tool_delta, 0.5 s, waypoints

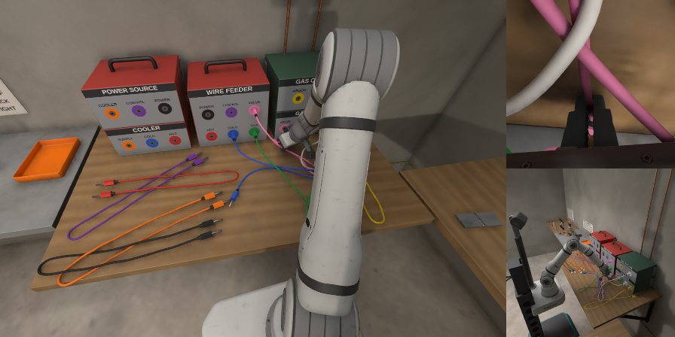R 121 606 683, -26 87 42, -85 -1 -52, 5. Base. Head -15 47. Camera 624, 0 73 69, 100 0 0

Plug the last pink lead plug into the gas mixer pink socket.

R504500498501500500529 B501500500
